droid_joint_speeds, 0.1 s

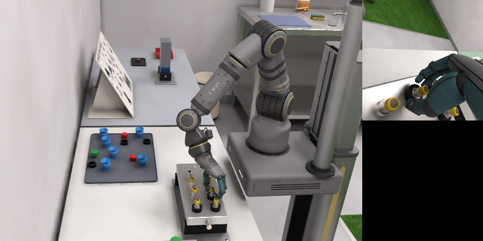R joints -51 21 -26 122 -124 -60 45, 295 235 95, 0 0 -100, -55 84 0, 29, tips 13 19 104, 20 60 105, 5 61 105. Torso joints 547. Base. Camera 546 1198 812, -14 -88 -45, -99 13 5

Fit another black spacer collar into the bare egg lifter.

[0.19, -0.38, -0.28, 0.05, -0.30, -0.19, 0.28, 0.57, 0.001, -0.033, 0.000, 0.000, 0.032, 0.000, 0.000, 0.025, 0.000, 0.000, 0.000, 0.000, 0.00]
